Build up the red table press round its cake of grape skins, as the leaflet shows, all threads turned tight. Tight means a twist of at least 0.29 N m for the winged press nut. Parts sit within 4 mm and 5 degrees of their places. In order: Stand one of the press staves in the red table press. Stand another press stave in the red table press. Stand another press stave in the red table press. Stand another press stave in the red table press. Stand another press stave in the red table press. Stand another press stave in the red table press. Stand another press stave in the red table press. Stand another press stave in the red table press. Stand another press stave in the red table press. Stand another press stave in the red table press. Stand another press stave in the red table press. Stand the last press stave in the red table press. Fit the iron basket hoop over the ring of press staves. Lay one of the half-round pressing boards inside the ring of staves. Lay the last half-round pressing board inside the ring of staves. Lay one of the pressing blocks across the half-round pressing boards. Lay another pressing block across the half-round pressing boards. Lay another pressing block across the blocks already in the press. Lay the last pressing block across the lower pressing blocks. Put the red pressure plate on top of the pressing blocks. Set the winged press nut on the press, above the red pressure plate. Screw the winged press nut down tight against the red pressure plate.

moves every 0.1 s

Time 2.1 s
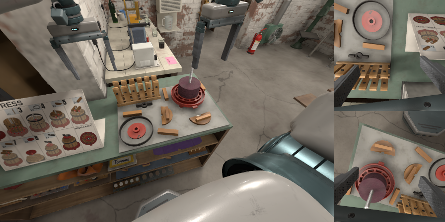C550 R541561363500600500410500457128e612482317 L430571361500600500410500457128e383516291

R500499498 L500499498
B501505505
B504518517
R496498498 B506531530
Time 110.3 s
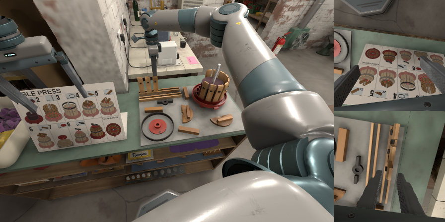C550 R481609419500600500484500599033e549531366 L416571320500600500410500457128e357516262

hold
hold
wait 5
R501504499
R501510498
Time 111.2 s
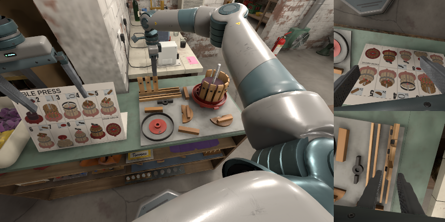C550 R482609419500600500484500599033e549532366 L416571320500600500410500457128e357516262

R501519498
R501525499
R501525499
R501520499
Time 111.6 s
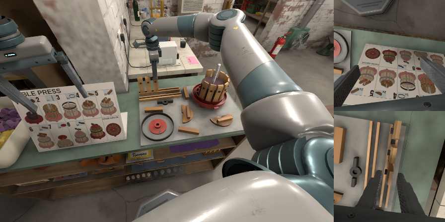C550 R482617419500600500484500599033e549536367 L416571320500600500410500457128e357516262

R500511499
R500504499
hold
R501500498500500499467
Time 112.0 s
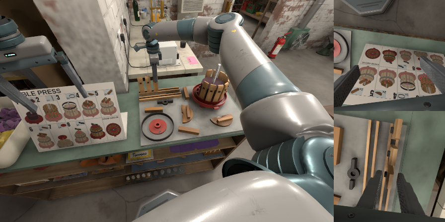C550 R482620419500600500484500599033e549537367 L416571320500600500410500457128e357516262

hold
hold
hold
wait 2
R501493499
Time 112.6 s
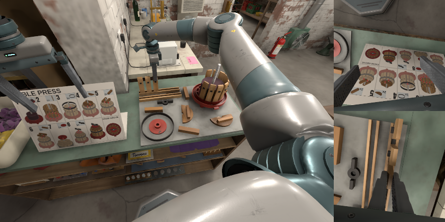C550 R482620419501600500484500599011e548537367 L416571320500600500410500457128e357516262

R501486499500501500500
R503472499500502500500
R508460497500505500500e504479497
R520453494500513500500e518472495
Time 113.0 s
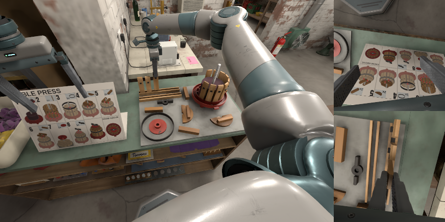C550 R483611418501600500487500599011e550533366 L416571320500600500410500457128e357516261

R533454491500521500500
R547464488500530500500
R556476486500535500500
R561488485500539500500
